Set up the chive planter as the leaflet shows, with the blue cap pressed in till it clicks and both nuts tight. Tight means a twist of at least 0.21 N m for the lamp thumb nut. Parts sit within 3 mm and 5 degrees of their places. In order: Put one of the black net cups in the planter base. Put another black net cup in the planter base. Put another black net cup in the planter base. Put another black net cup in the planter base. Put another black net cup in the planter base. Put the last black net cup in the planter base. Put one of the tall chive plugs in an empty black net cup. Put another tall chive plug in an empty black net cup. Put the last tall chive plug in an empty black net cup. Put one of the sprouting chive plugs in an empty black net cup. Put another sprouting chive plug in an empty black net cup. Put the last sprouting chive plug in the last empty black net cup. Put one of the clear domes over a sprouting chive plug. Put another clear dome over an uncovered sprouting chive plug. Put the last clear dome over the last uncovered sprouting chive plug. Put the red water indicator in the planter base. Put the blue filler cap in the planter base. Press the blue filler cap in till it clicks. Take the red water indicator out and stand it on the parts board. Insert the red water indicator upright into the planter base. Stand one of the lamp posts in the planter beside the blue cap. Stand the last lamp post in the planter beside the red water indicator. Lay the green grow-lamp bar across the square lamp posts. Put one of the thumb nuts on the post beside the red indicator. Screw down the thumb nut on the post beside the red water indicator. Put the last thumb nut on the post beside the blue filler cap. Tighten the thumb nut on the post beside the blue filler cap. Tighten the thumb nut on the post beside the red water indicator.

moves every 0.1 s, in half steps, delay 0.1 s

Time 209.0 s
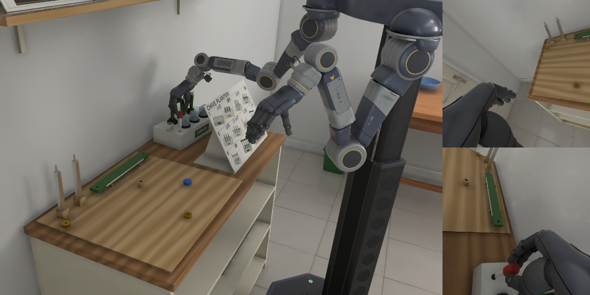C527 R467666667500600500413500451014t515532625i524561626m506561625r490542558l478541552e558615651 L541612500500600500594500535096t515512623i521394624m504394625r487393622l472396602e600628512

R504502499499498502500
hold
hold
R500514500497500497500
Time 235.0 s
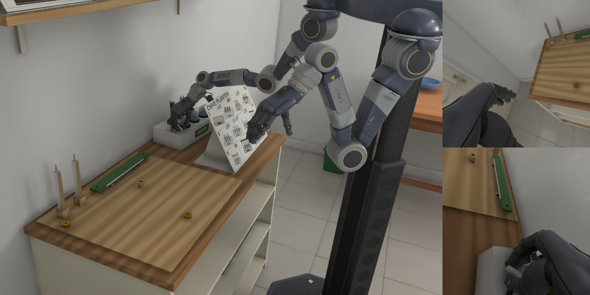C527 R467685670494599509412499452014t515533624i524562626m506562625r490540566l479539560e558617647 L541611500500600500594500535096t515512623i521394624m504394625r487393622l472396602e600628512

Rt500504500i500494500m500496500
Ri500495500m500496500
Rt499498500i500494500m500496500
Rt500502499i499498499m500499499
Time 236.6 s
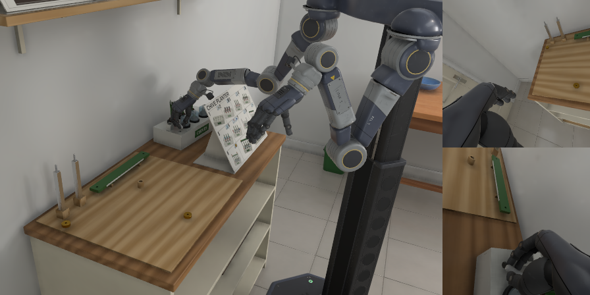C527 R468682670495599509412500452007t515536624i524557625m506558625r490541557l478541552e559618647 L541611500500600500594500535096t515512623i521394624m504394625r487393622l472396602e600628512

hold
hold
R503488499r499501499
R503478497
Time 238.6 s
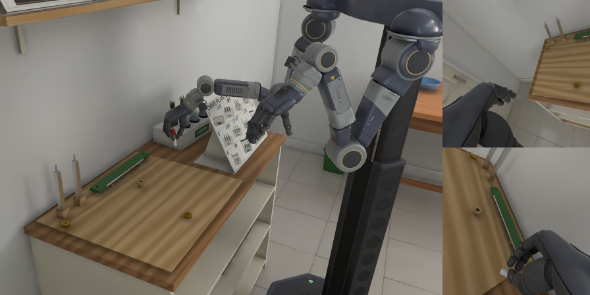C527 R467672611498599510402500479000t516544621i523553624m506554623r490542556l478541551e570630626 L541611500500600500594500535096t515512623i521394624m504394625r487393622l472396602e600628512

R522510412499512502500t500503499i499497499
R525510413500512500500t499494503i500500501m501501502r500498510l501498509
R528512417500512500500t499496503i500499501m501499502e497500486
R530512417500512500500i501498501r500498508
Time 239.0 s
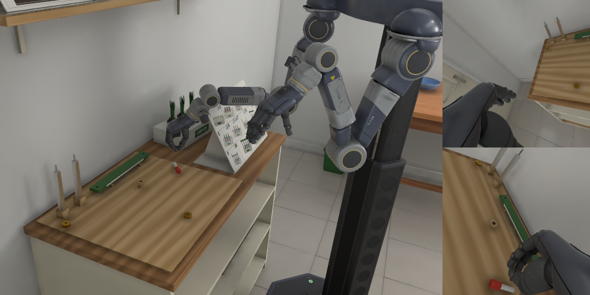C527 R472674591499599510401500488000t515540623i523553625m507554625r490541564l479539557e570631621 L541611500500600500594500535096t515512623i521394624m504394625r487393622l472396602e600628512

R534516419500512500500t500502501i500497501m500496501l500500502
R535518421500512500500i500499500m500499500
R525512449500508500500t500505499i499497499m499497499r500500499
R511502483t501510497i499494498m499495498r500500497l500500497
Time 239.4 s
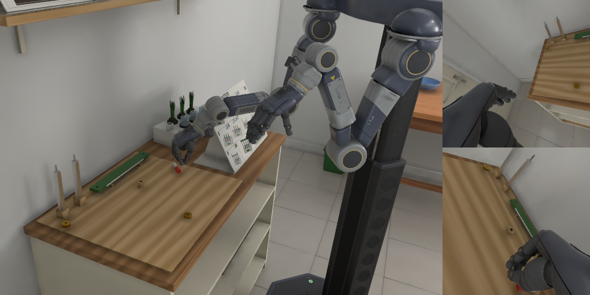C527 R478678576499599511400500496000t515541625i523550625m506552625r490540566l479539559e570631617 L541612500500600500594500535096t515512623i521394624m504394625r487393622l472396602e600628512

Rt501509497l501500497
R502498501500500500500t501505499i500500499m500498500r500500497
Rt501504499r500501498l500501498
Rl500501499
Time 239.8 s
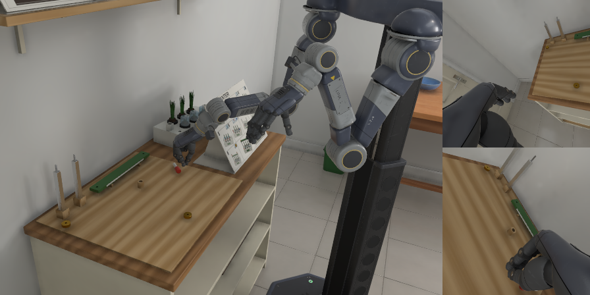C527 R479678576499599511400500496000t514541625i523548625m506550626r490541562l478540556e569631617 L541611500500600500594500535096t515512623i521394624m504394625r487393622l472396602e600628512

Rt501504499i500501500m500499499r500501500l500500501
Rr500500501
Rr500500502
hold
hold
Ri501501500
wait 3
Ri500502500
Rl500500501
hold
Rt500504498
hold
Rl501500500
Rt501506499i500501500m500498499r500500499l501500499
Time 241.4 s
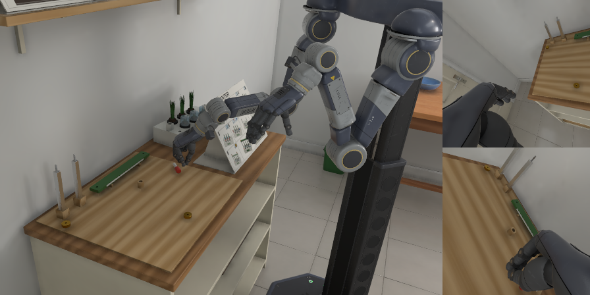C527 R478677576499599511400500496000t514540624i523548625m506550625r490541564l478540558e569631617 L541611500500600500594500535096t515512623i521394624m504394625r487393622l472396602e600628512

R501500503i501503501r500500498
R500504511509496505500t501502499i501505501m500502500r500500499l500500499
R499510521520492509500t500492500i502513501m500511501r500500501l500500501
R499516525527490512500t500483500i502517501m501519502r500500502l500500502
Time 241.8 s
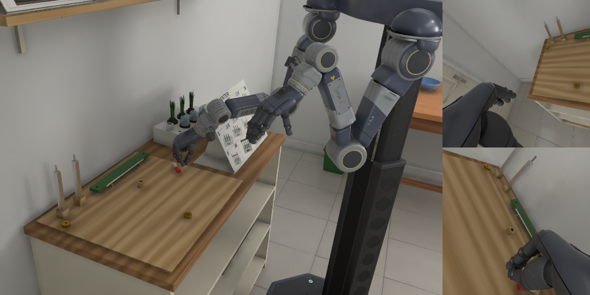C527 R478679578496598518400497493000t515540624i524553626m506553625r490541563l479540557e571631618 L541612500500600500594500535096t515512623i521394624m504394625r487393622l472396602e600628512

R498518529529490515500t500483500i501517500m500516500r500500502
R498518529529488515500t500490500i499511499r500500502
R498518529529488513500
R497524531529490513500m500501500
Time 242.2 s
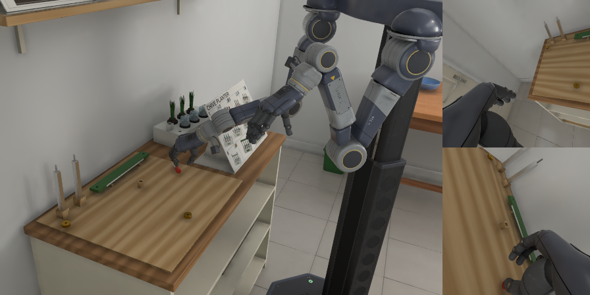C527 R476683585483591539402489483030t515524625i524569626m506569625r490541566l479540559e574632618 L541611500500600500594500535096t515512623i521394624m504394625r487393622l472396602e600628512

R496530535529490515500
R497536537529488515500
R497540537529488515500
R498538535527490512500
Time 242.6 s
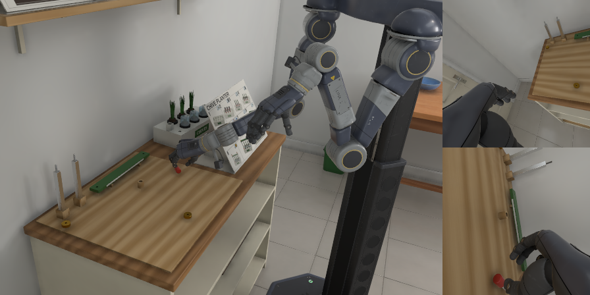C527 R475690594470578556405484472031t515524625i524570625m506569625r490541566l479540559e576632618 L541611500500600500594500535096t515512623i521394624m504394625r487393622l472396602e600628512

R499534532526490512500
R499522521516494508500
R499508508505498504500
hold
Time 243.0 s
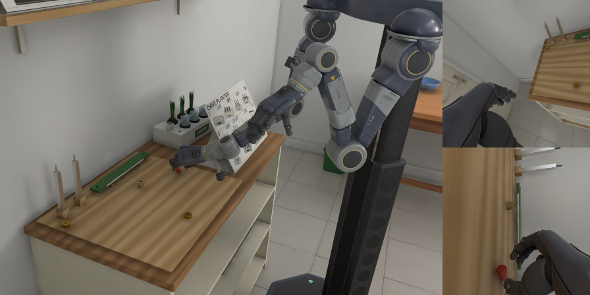C527 R474695599463568563408483465031t515524625i524570625m506569625r490541566l479540559e575632619 L541611500500600500594500535096t515512623i521394624m504394625r487393622l472396602e600628512

hold
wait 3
R501498503
hold
hold
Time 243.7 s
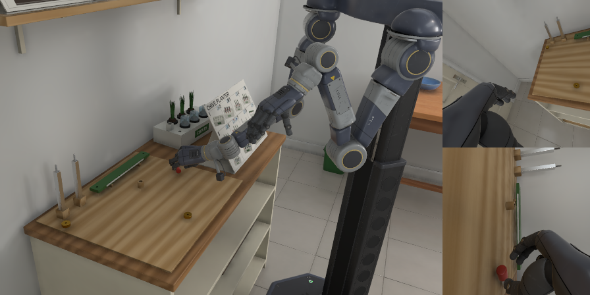C527 R474695599463568563408482465031t515524625i524570625m506569625r490541566l479540559e575632619 L541612500500600500594500535096t515512623i521394624m504394625r487393622l472396602e600628512

hold
R497512509500502500500
R492522516
R492522516500502500500
R494518515
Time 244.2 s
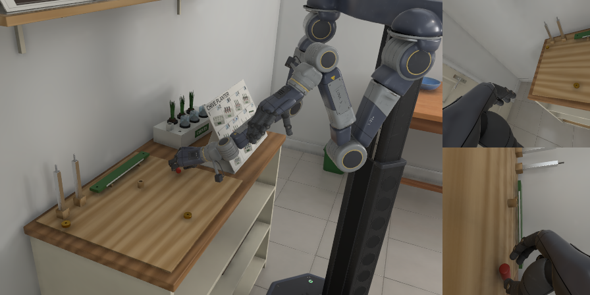C527 R472698601464568563408483466031t515524625i524570625m506569625r490541566l479540559e572631619 L541611500500600500594500535096t515512623i521394624m504394625r487393622l472396602e600628512

R495514513
R496512511
R498506506
hold
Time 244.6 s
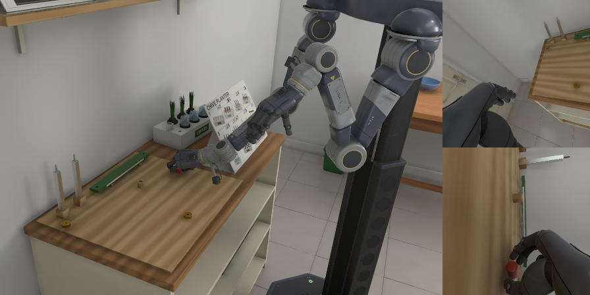C527 R471702604464568564407483467031t514524624i524570625m506569625r490541566l479540559e570631619 L541611500500600500594500535096t515512623i521394624m504394625r487393622l472396602e600628512

Rt502499500
hold
Rt502505500i500496500m500495500
Ri500495500
Ri500495500m500494500
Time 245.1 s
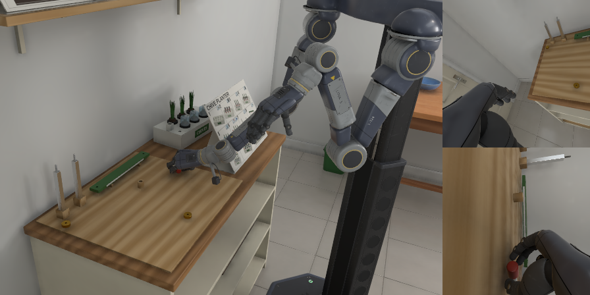C527 R471702604464568564407483467025t514527624i524567626m506566626r490541566l479540559e570631619 L541612500500600500594500535096t515512623i521394624m504394625r487393622l472396602e600628512

Rt501505500i500494500m500494500
Rt501504500i500494500m500494500
Rt501504500i500493500m500494500
Rt500499500i500492499m500499499
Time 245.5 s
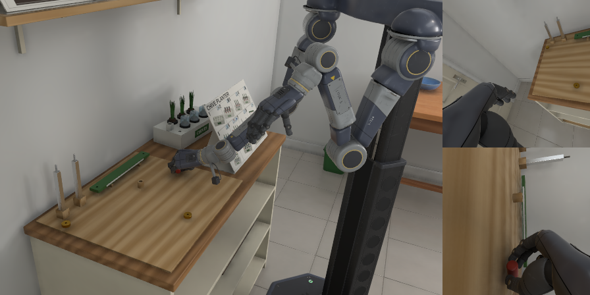C527 R470702604464568563407482467017t515530625i524563626m507561626r490541566l479540559e570631619 L541612500500600500594500535096t515512623i521394624m504394625r487393622l472396602e600628512

Ri500491499m500500499
Rt500505499i500496499m500496499
Rt501512497i499496498m500494498r500500498l500500499
R506502502t502514497i499495498m499494498r500500497l500500497
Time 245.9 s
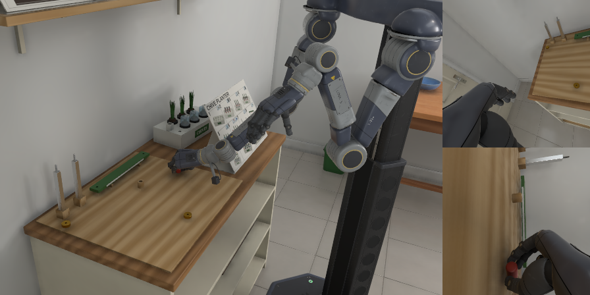C527 R470701604464568563407482467016t515530625i524561626m507560626r490541565l479540559e570631619 L541611500500600500594500535096t515512623i521394624m504394625r487393622l472396602e600628512

R506488500499500497500t501512497i499494498l501500497
R507472494495500496500t501511497r500500497
R507468481486496491500t501508498i499495498m500495498r500500497l501501498
R511474470476492483500l500500498
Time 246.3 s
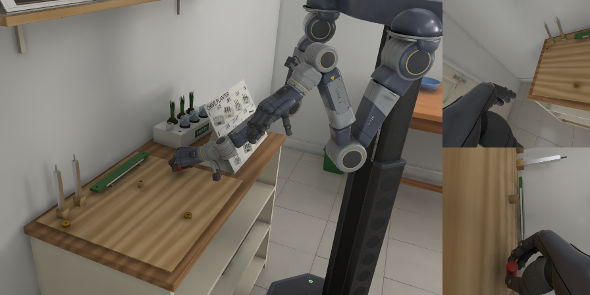C527 R472698601466573559407484466015t515530625i524561626m506559626r490541562l479540556e574632619 L541612500500600500594500535096t515512623i521394624m504394625r487393622l472396602e600628512

R513476464471490481500r500500497l500500498
R514478462471490481500i499496499r500501498l500501498
R512480462471490481500
R511480464471490481500
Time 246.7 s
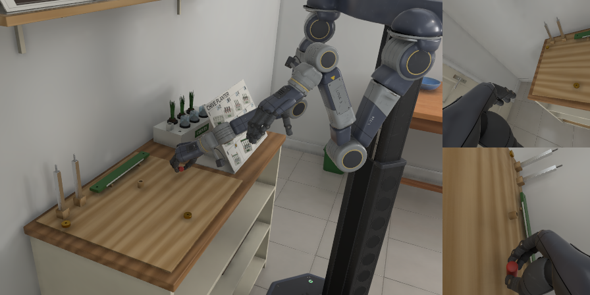C527 R474694592475589539408490462015t515530625i524561626m506559626r490541559l479541553e578633620 L541611500500600500594500535096t515512623i521394624m504394625r487393622l472396602e600628512

R512480462472490479500
R514482462470490478500e484496515
R514482462469490480500t501510497i499495498r500501499
R514484462469490480500t501511497i499494498m500495498l500500499
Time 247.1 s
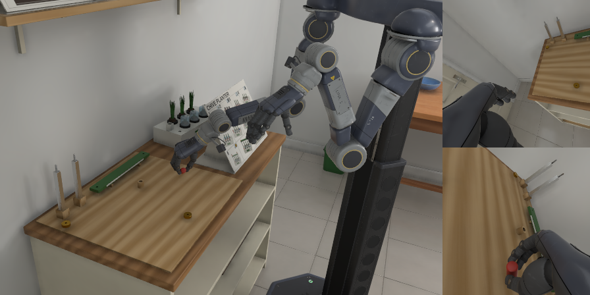C527 R477690583487598516410495457015t515530625i524561626m506559626r490542559l479541553e576632622 L541612500500600500594500535096t515512623i521394624m504394625r487393622l472396602e600628512

R513486460469488480500t501509498i499495499r500501498
R512490462472490479500t501510498
R511492464472490479500m500494498
R512494462469490480500m500495498
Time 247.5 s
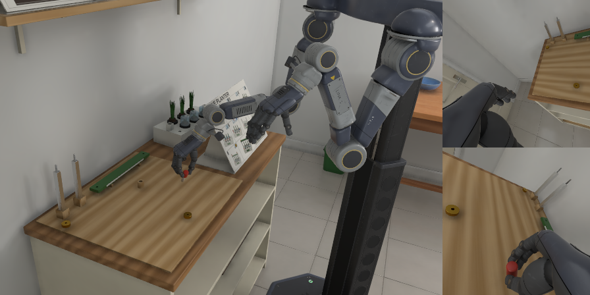C527 R480688574502600494413499450015t515530625i524561626m506559626r490543557l478541552e571631624 L541611500500600500594500535096t515512623i521394624m504394625r487393622l472396602e600628512

R514496462469490480500
R514496462470490478500t501511497m499494498l500501499
R512496462470490478500r499501499
R512496462471492481500
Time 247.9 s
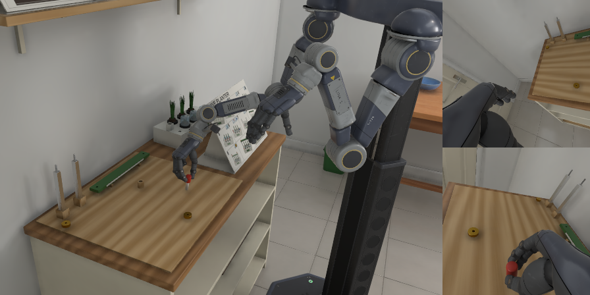C527 R483687564519594472417500444015t515530625i524561626m506559626r490543557l478542551e564628625 L541611500500600500594500535096t515512623i521394624m504394625r487393622l472396602e600628512

R512498462471492481500
R512498462471490481500t500508498m500496498
R511498464471490481500m500495498r500499501l501499501
R509498469474492484500i500496499
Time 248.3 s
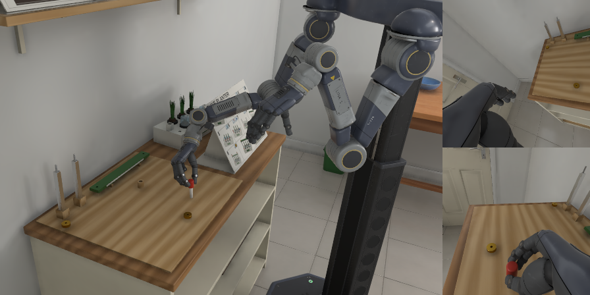C527 R486687555535582455422499438015t515530625i524561626m506559626r490543556l478542551e557625622 L541611500500600500594500535096t515512623i521394624m504394625r487393622l472396602e600628512

R507498481486496491500m500496498r500499502l501499502
hold
hold
hold
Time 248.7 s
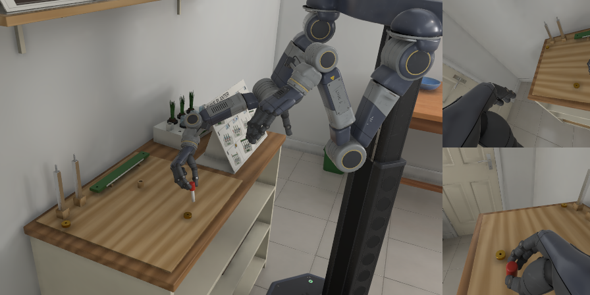C527 R486687553539577450423498436015t515530625i524560626m506559626r490542558l479541553e554624620 L541611500500600500594500535096t515512623i521394624m504394625r487393622l472396602e600628512

R504500501500500506500
R504502499500500511500
R504504499503502510500
R504504499502500507500
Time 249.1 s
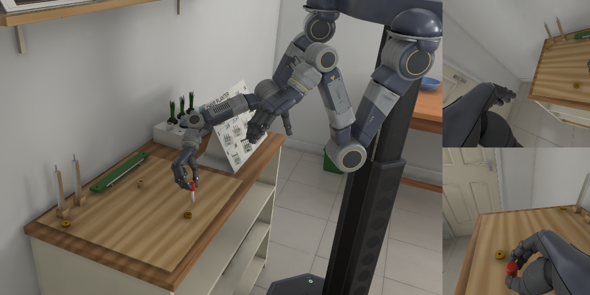C527 R487687553535580451423495437015t515530625i524560626m506559626r490542558l479541553e557625621 L541612500500600500594500535096t515512623i521394624m504394625r487393622l472396602e600628512

R502504501
R502504501
hold
hold
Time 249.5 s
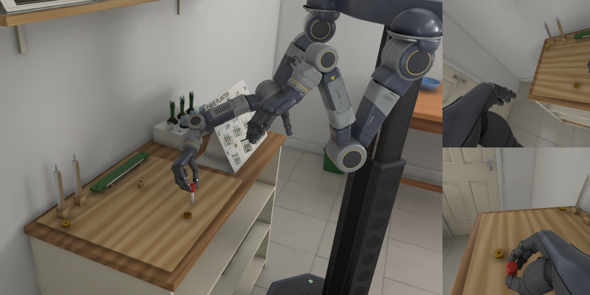C527 R486688553534580451423493436015t515530625i524560626m506559626r490542558l479541553e557625620 L541612500500600500594500535096t515512623i521394624m504394625r487393622l472396602e600628512

hold
R503500499
R503502499
R502502501
hold
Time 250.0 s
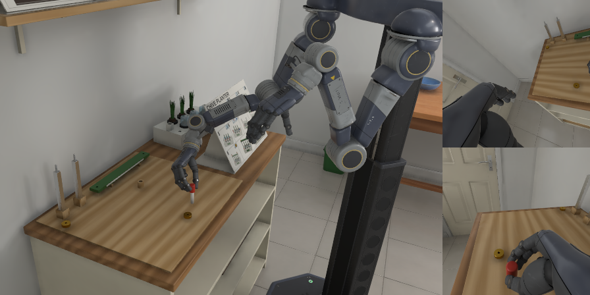C527 R486689553534580451423493436015t515530625i524561626m506559626r490542558l479541553e556625620 L541611500500600500594500535096t515512623i521394624m504394625r487393622l472396602e600628512

Rt501510497i498495498m500495497
Rt501511497m500494497r500500499l500500499
Rt501508498i499496499m500496498
Rt500503500i500499500m500499500
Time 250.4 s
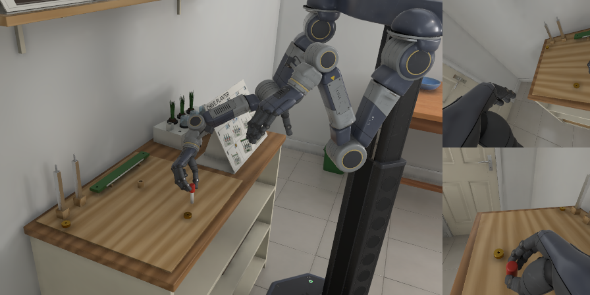C527 R486689553534580451423493436015t516530625i524561626m506559625r490542558l478541552e556625620 L541612500500600500594500535096t515512623i521394624m504394625r487393622l472396602e600628512

Rt500499500i501501500m500501500r500500501l500500501
Rt499498500i500502500m500502500r500500501
Rt499497500i500503500m500504500
Rt499496500i500504500m500505500
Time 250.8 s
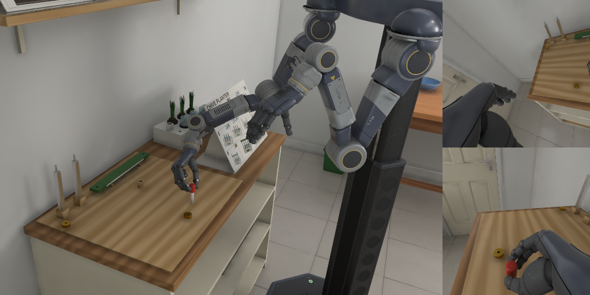C527 R486689553534580451423493436020t515528625i524563626m506561625r490542559l478541553e556625620 L541612500500600500594500535096t515512623i521394624m504394625r487393622l472396602e600628512

Rt500493499i500509499m500509500r500499503l501499502
Rt500496499i500507499r500499505l501499504
Rl500500503
Ri500501500r500499504l500500503
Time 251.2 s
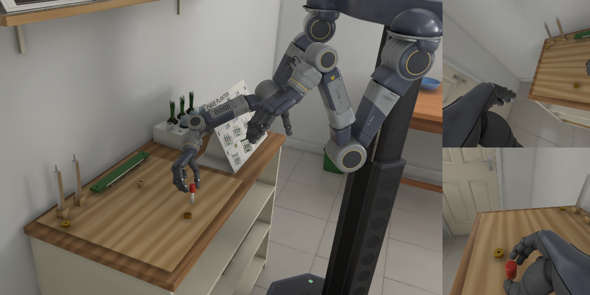C527 R486689553534580451423493436033t515523624i524571625m506570625r490541563l478540557e556625620 L541611500500600500594500535096t515512623i521394624m504394625r487393622l472396602e600628512

Rr500500502
Rr500500502
Rt500501500r500500501l500500501
hold
R504498499504500501500
R504496499512500507500l501499501
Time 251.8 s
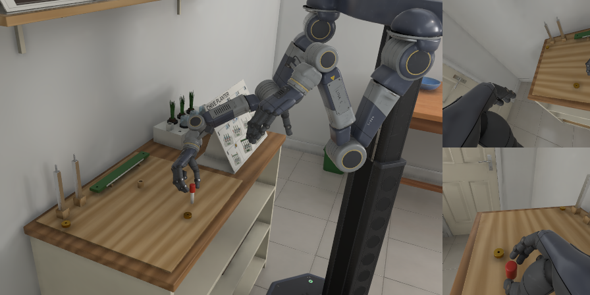C527 R487689553534581452423494436032t515523624i524571625m506570625r490540566l478540559e557625620 L541611500500600500594500535096t515512623i521394624m504394625r487393622l472396602e600628512

R507494498522502515500
R508492496527502519500
R508490495527500520500e517506511
R507492494527500520500
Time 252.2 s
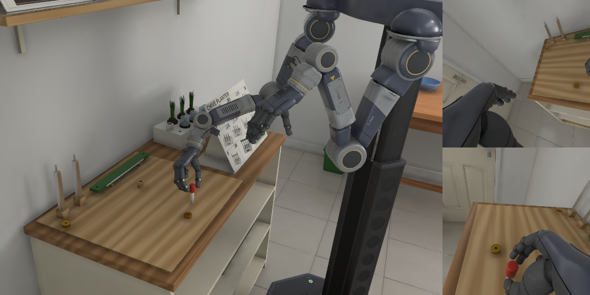C527 R487688553522592468423496436032t515523624i524571625m506570625r490540566l479539560e562627622 L541611500500600500594500535096t515512623i521394624m504394625r487393622l472396602e600628512

R508494496527502519500
R508494496527502519500
R506492496527500519500
R507494494527500519500
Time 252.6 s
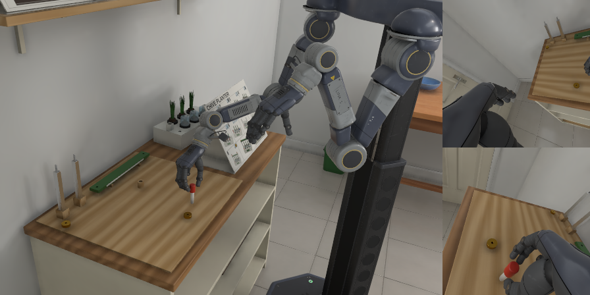C527 R488687552508599488423498436032t515523624i524571625m506570625r490540566l479539560e565629622 L541612500500600500594500535096t515512623i521394624m504394625r487393622l472396602e600628512

R506494496525500518500
R507496498516500510500
R504498501
hold
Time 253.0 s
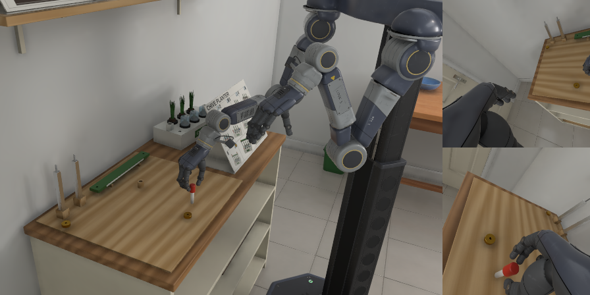C527 R488686552500600500423500436032t515523624i524571625m506570625r490540566l479539560e566629621 L541611500500600500594500535096t515512623i521394624m504394625r487393622l472396602e600628512

hold
hold
R501500498t500503500i500496500m500496500
R501502496t500504500i500495500m500495500
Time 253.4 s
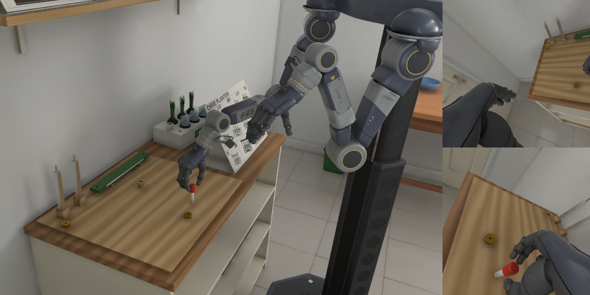C527 R488687552500600500423500436031t515524624i524570625m506569625r490540566l479539560e566629621 L541611500500600500594500535096t515512623i521394624m504394625r487393622l472396602e600628512

Ri500495500m500495500
R502496501t500503500i499495500m500495500
R503484503t500503500i500495500m500495500
R502470507t500503500i500495500m500495500
